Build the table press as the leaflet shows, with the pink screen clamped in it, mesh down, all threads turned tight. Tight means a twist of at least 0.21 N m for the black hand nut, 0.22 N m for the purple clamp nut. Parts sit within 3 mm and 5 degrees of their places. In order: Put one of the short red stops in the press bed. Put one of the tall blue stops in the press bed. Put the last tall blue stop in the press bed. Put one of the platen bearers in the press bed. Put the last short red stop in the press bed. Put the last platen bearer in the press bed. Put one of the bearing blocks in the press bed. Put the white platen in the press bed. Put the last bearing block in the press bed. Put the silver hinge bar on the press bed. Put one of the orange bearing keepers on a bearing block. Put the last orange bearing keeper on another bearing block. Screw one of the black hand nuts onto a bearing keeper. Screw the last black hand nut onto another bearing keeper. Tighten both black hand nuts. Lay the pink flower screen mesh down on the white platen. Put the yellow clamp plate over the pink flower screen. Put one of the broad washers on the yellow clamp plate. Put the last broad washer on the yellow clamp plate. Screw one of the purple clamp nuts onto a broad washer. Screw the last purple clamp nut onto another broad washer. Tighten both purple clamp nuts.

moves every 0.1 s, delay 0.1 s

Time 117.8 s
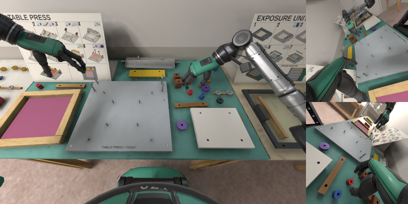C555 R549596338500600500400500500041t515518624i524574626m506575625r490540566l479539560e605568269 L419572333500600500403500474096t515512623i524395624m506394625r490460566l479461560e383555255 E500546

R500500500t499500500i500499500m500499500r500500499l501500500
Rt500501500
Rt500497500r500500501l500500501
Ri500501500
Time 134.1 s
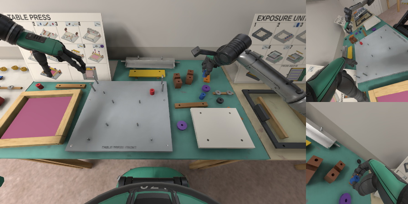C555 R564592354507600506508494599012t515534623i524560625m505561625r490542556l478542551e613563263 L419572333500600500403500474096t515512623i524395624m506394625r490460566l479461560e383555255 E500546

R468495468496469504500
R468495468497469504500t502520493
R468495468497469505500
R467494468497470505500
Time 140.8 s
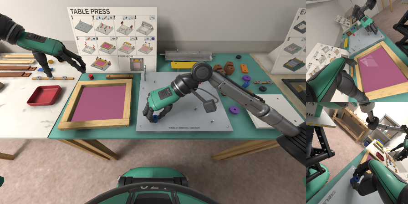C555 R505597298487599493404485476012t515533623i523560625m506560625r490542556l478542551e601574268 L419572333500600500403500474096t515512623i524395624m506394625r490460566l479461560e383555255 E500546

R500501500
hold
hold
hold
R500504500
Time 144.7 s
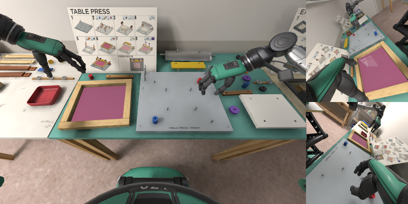C555 R567589326493600496401493515038t515520624i524573625m506574625r490540566l479539560e623553251 L419572333500600500403500474096t515512623i524395624m506394625r490460566l479461560e383555254 E500546

R562500528501512496500
R562500527501512496500
R562500528501512497500
R562500528501512497500
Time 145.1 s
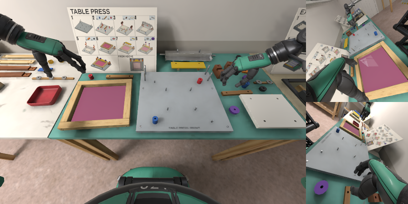C555 R593588338496600498406497533038t515520624i524573625m506574625r490540566l479539560e622552254 L419572333500600500403500474096t515512623i524395624m506394625r490460566l479461560e383555255 E500546

R560501528501511497500
R557502527501511497500
R544508521500508497500
R525517512500505497500
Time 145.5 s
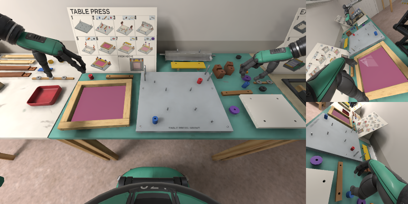C555 R618589349498600499412498548038t515520624i524573625m506574625r490540566l479539560e617551264 L419572333500600500403500474096t515512623i524395624m506394625r490460566l479461560e383555254 E500546

R509518505
R502511502
hold
hold
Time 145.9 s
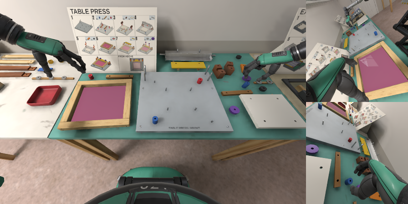C555 R622595351500600499413500550038t515520624i524573625m506574625r490540566l479539560e616552266 L419572333500600500403500474096t515512623i524395624m506394625r490460566l479461560e383555254 E500546

hold
hold
hold
hold
R500509497
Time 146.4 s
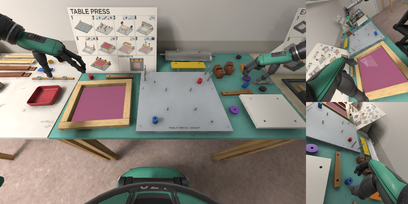C555 R622595351500600499413500550038t515520624i524573625m506574625r490540566l479539560e616552266 L419572333500600500403500474096t515512623i524395624m506394625r490460566l479461560e383555255 E500546

R499518495
R499522496
R500520499e500503499
R500512500
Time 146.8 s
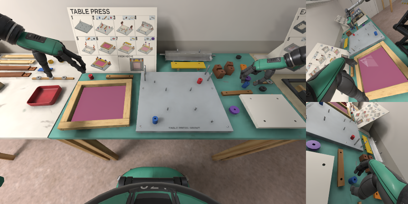C555 R622603350500600499413500550038t515520624i524573625m506574625r490540566l479539560e616555264 L419572333500600500403500474096t515512623i524395624m506394625r490460566l479461560e383555255 E500546

hold
hold
R500500499
Rt500502500i500498500m500498500
R500500500t500507500i500492500m500492500
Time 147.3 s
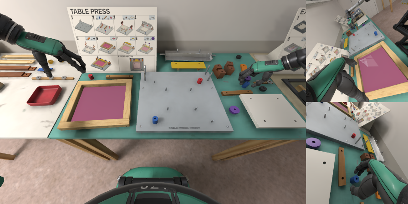C555 R622604350500600499413500550038t515520624i524573625m506574625r490540566l479539560e616554264 L419571333500600500403500474096t515512623i524395624m506394625r490460566l479461560e383555255 E500546

Rt500511500i500488500m500489500
Rt500510501i500488500m500488500
Rt500509501i500495500m500495500
Rt500502500i500496500m500495500
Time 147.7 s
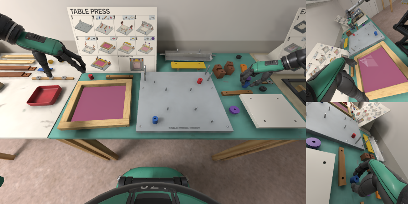C555 R622604350500600499413500550017t515530624i524561626m507562625r490540566l479539560e616554264 L419571333500600500403500474096t515512623i524395624m506394625r490460566l479461560e383555254 E500546

Rt501509497i499495498m499496498r500500499l500500499
Rt503520492i498489496m499490495r500500497l500500497
Rt503525490i498488495m499489494l501500497
Rt503522491i498489496r500500497
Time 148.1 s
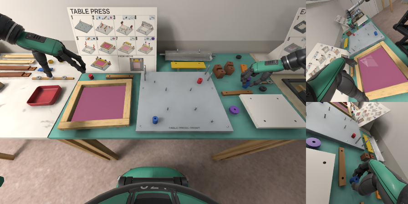C555 R622604350500600499413500550012t515532624i524560625m506560625r490540564l479539558e616554264 L419571333500600500403500474096t515512623i524395624m506394625r490460566l479461560e383555254 E500546

Rt503524490i497486495m500488495r500500497l501501497
Rm500487495
Rr500500497
Rt502522491r500500497l500500498
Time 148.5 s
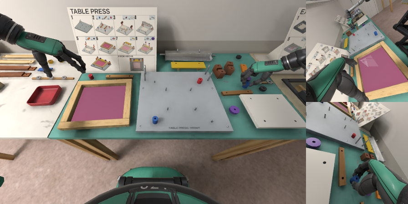C555 R622604350500600499413500550012t515533623i524560625m506561625r490540561l479540555e616554264 L419571333500600500403500474096t515512623i524395624m506394625r490460566l479461560e383555254 E500546

Rt502521492i498487495m499488494l500500498
Rt502520493i498488496m499489495r500501497l500500498
Rt502519493i498489496m500490495l500501498
Rt502518494m500491496
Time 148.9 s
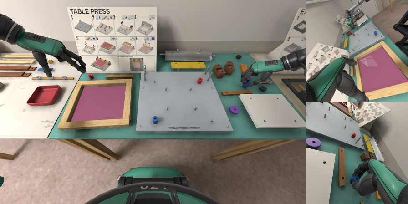C555 R622604350500600499413500550012t515533623i524559625m505560625r490540558l479540552e616554264 L419571333500600500403500474096t515512623i524395624m506394625r490460566l479461560e383555254 E500546

Rt502517494r499501499
Rl500501499
R500497500i498490497r499502499
R499484499
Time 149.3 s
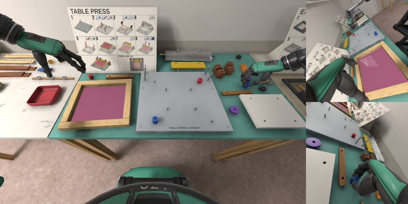C555 R622604350500600499413500550012t514533623i524559625m506560625r490541557l478541551e616554264 L419571333500600500403500474096t515512623i524395624m506394625r490460566l479461560e383555254 E500546

R497469497
R486464488500499501500i497490496
R474467476500497501500
R462480465500495500500t502516495m500492496
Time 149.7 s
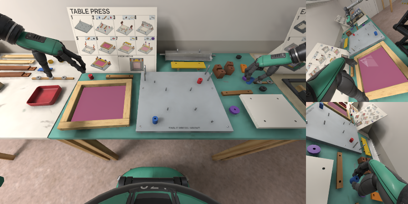C555 R618592347500600500413500549012t514533623i524559625m506560625r490543556l478542551e621551257 L419572333500600500403500474096t515512623i524395624m506394625r490460566l479461560e383555254 E500546

R454492458500494500500
R449499455499494501500
R448499454499494502500t502518494
R448499455499493502500
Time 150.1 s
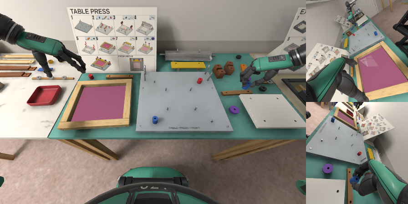C555 R599588330501600500409501541012t514532624i524559625m506560625r490543556l478542551e629540239 L419571333500600500403500474096t515512623i524395624m506394625r490460566l479461560e383555255 E500546

R449499455499493502500t503519493i498489496m500491496
R449499455500494502500t503520493e500453479
R450499456500494501500e497462484
R453498458500494501500e496472487
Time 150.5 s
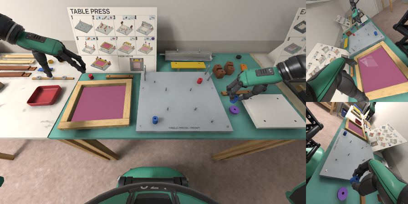C555 R578588311501600500405501532012t514532624i524559625m506560625r490543556l478542551e630521230 L419572333500600500403500474096t515512623i524395624m506394625r490460566l479461560e383555255 E500546

R457501462499495501500e497481491
R470509474500497501500e498492497
R484516486500498501500
R494513494
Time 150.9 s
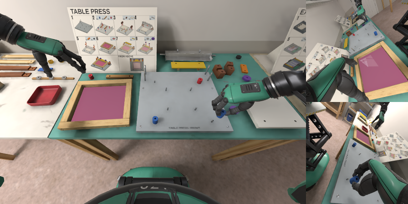C555 R563590298501600500404501526012t514532624i524559625m506560625r490543556l478542551e629516228 L419572333500600500403500474096t515512623i524395624m506394625r490460566l479461560e383555255 E500546

hold
R499500500
hold
hold
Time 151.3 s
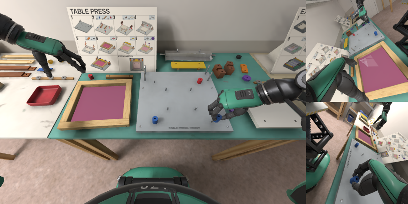C555 R562593297500600499403500526012t514532624i524559625m506560625r490543556l478542551e629517228 L419571333500600500403500474096t515512623i524395624m506394625r490460566l479461560e383555255 E500546

hold
hold
R500504501500500502500
R500508503501500504500
R500508502
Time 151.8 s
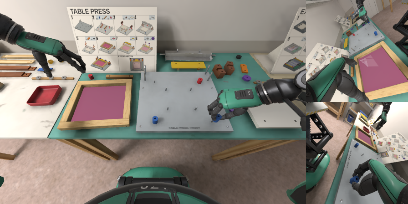C555 R562594297498600499403498526012t514532624i524559625m506560625r490543556l478542551e629518228 L419571333500600500403500474096t515512623i524395624m506394625r490460566l479461560e383555255 E500546

R500506501
R500505500
R500504500
R500502500
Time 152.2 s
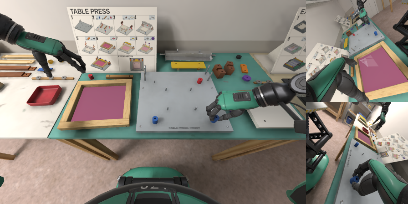C555 R562596298496600500403496526012t514532624i524559625m506560625r490543556l478542551e630519229 L419571333500600500403500474096t515512623i524395624m506394625r490460566l479461560e383555254 E500546

hold
hold
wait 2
R500505500
R500509500
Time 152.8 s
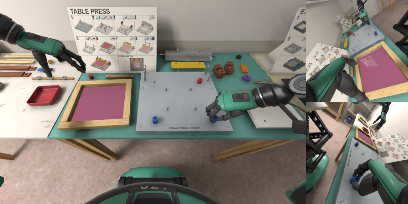C555 R562597298496600500403496526012t514532624i524559625m506560625r490543556l478542551e630520229 L419571333500600500403500474096t515512623i524395624m506394625r490460566l479461560e383555255 E500546

R500508500
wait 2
Rt501510497i499494498m500495498
Rt500499500i500499500m500499500
Ri500501500m500501500
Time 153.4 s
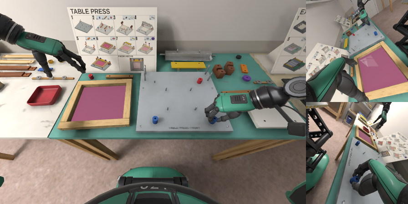C555 R562599298496600500403496526014t514531624i524559625m506560625r490543556l478542551e630521230 L419571333500600500403500474096t515512623i524395624m506394625r490460566l479461560e383555255 E500546

Rt500499500i500502500m500502500
Rt500499500i500503500m500503500
Rt500498500i500503500m500503500
Rt501493500i500509500m500508500r500500503l500499503
Rt501494500i499507500m500506500r500499504
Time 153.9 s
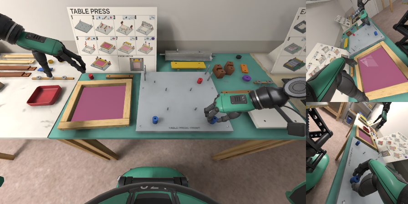C555 R562600298496600500403496526019t514529624i525563625m506564625r490543556l478542551e630521230 L419571333500600500403500474096t515512623i524395624m506394625r490460566l479461560e383555254 E500546

Rt501496500r500498507l501498506
Rm501501500l500499503
Rr500501504
Rr500500502l500500502
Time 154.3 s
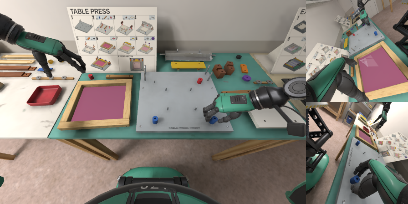C555 R562600298496600500403496526030t515524624i524569625m506569625r490541563l478540556e630521230 L419571333500600500403500474096t515512623i524395624m506394625r490460566l479461560e383555255 E500546

Rr500500502
hold
R501492500l501500502
R502477502500502500500r500499501
R508471509500508500500
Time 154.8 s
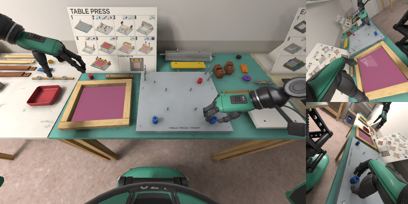C555 R562597298496600500404496526030t515524624i524569625m507569625r490541565l478539558e629519229 L419571333500600500403500474096t515512623i524395624m506394625r490460566l479461560e383555254 E500546

R518475519499517499500
R527485528499524499500
R531493531499527500500
R531499532499528500500
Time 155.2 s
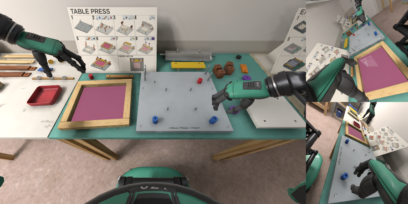C555 R570588307497600500414498550030t515524624i524569625m507569625r490540566l479539559e628513226 L419571333500600500403500474096t515512623i524395624m506394625r490460566l479461560e383555255 E500546

R531500533499529499500e497488507
R530500532499529498500
R531500532500529498500
R531500532500529499500
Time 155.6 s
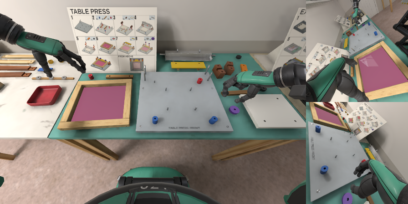C555 R583588321498600499441500581030t515524624i524569625m507569625r490540566l479539559e627508230 L419572333500600500403500474096t515512623i524395624m506394625r490460566l479461560e383555255 E500546

R532500532500529499500e489477522
R531503531501528498500e484471529
R528510530501526498500e480471536
R520517523501519499500e481480536
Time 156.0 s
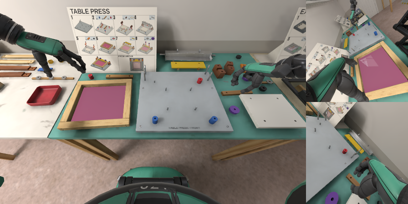C555 R596589334500600500479500598030t515524624i524569625m507569625r490540566l479539559e621499242 L419571333500600500403500474096t515512623i524395624m506394625r490460566l479461560e383555254 E500546

R510523512500510499500e488493528
R504520504e495500516
R501510500501501500500e499501506
R501502499
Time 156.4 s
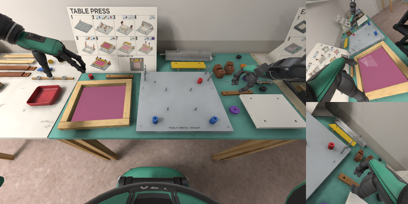C555 R600597339500600499492501600030t515524624i524569625m507569625r490540566l479539559e618497249 L419571333500600500403500474096t515512623i524395624m506394625r490460566l479461560e383555254 E500546

hold
hold
hold
hold
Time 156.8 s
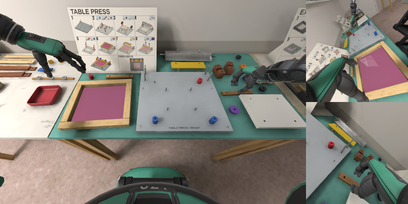C555 R600598339500600500492500600030t515524624i524569625m507569625r490540566l479539559e618498249 L419572333500600500403500474096t515512623i524395624m506394625r490460566l479461560e383555255 E500546

hold
R498509500
R497519501500500499500
R499524501
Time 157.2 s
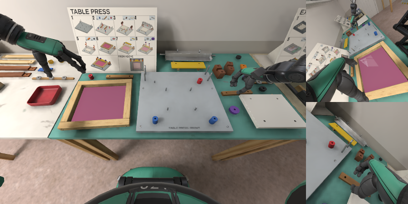C555 R599602339501600500492500600030t515524624i524569625m507569625r490540566l479539559e620501251 L419572333500600500403500474096t515512623i524395624m506394625r490460566l479461560e383555255 E500546

R500520500
R500512499
hold
hold
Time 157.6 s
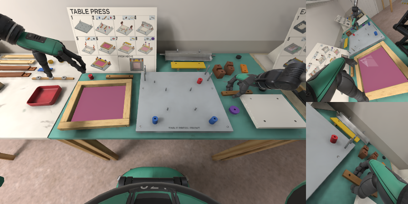C555 R599607339501600500492500600030t515524624i524569625m507569625r490540566l479539559e622507251 L419572333500600500403500474096t515512623i524395624m506394625r490460566l479461560e383555255 E500546

Rt500502500i500499500m500499500
Rt501508499i500496499m500497499r500501498l500500499
Rt502518496i499491498m499492498r500500497l500500497
Rt503528490i498485496m499487495
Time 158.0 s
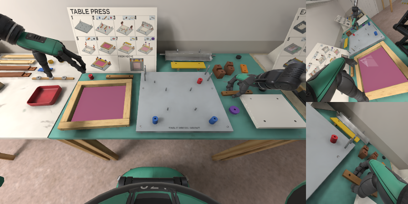C555 R599607339501600500492500600020t516531623i523566625m506566624r490540564l479539558e622507251 L419572333500600500403500474096t515512623i524395624m506394625r490460566l479461560e383555254 E500546

Rt503527489i498485496m499486495r500500497
Ri498485495m500486494r500500497l501501498
Rt502525490i498484495l501501498
Rt502526489m499486494r500500497l501501498
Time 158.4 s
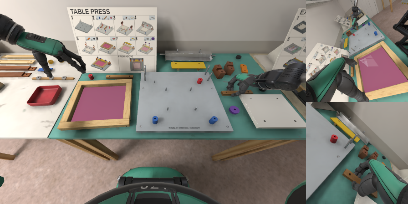C555 R599607339501600500492500600016t516533623i523565625m507564624r490540561l479540555e622507251 L419572333500600500403500474096t515512623i524395624m506394625r490460566l479461560e383555254 E500546

Rm499486495l500500498
Rt502525489m499487495r500501497l500500498
Rt502524490i499486495m500488495l500500498
R499497500500499500500t502523491i499487496r500501498l500501498
